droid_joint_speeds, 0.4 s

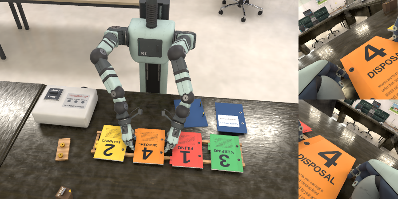R joints 104 9 50 66 25 -1 -16, 665 -11 25, -1 36 -93, 100 3 0, 36, tips 9 6 104, 10 72 105, 5 37 62, -8 34 56. L joints 114 -13 -26 76 -36 7 33, 658 144 24, 3 -37 -93, -100 -5 -1, 36, tips 9 -6 104, 10 -73 105, 5 -37 62, -8 -34 55. Torso joints 593. Base. Camera 1479 166 1170, -70 -9 -71, -13 99 0

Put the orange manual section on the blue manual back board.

[0.05, 0.01, 0.01, 0.03, 0.03, -0.01, 0.02, 0.59, -0.001, 0.006, 0.001, -0.001, -0.009, 0.001, 0.000, 0.000, -0.002, 0.001, 0.000, -0.003, 0.06, -0.01, 0.00, 0.04, -0.02, -0.02, 0.00, 0.60, -0.001, -0.008, -0.001, -0.003, 0.005, 0.000, -0.002, 0.000, -0.003, 0.001, 0.000, -0.004, 0.000, 0.000, 0.000, 0.000]
